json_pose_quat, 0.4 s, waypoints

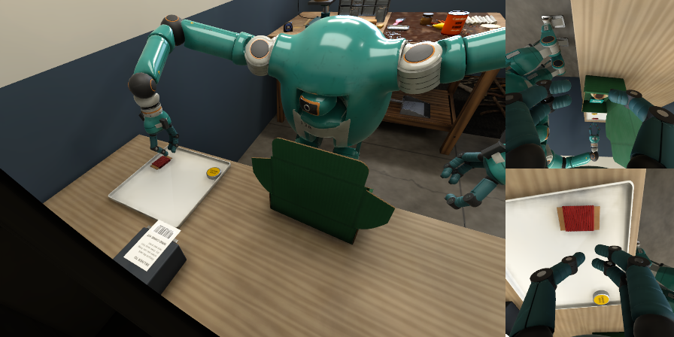R 430 -451 73, 0 0 -100, -100 7 0, 11, tips 0 -16 145, 12 15 146, -12 10 146. L 363 347 143, -1 -50 -86, 100 -1 0, 49, tips 0 34 130, 12 -32 130, -12 -32 130. Base. Camera 871 164 576, -63 -39 -67, -46 88 -8
{"right": {"position": [0.430, -0.451, 0.073], "rotation": [0.002, -0.681, 0.733, 0.000], "gripper": 0.011, "thumb": [0.000, -0.016, 0.145], "index": [0.012, 0.015, 0.146], "middle": [-0.012, 0.010, 0.146]}, "left": {"position": [0.363, 0.347, 0.143], "rotation": [0.183, 0.688, 0.678, -0.185], "gripper": 0.049, "thumb": [0.000, 0.034, 0.130], "index": [0.012, -0.032, 0.130], "middle": [-0.012, -0.032, 0.130]}, "base": [0.000, 0.000, 0.000]}

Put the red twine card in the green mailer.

{"right": {"rotation": [-0.003, -0.681, 0.732, -0.002], "gripper": 0.000, "thumb": [0.000, -0.008, 0.145], "index": [0.012, 0.009, 0.146], "middle": [-0.012, 0.004, 0.147]}, "left": {"position": [0.363, 0.346, 0.142], "rotation": [0.181, 0.686, 0.681, -0.184], "gripper": 0.048, "thumb": [0.000, 0.033, 0.130]}}
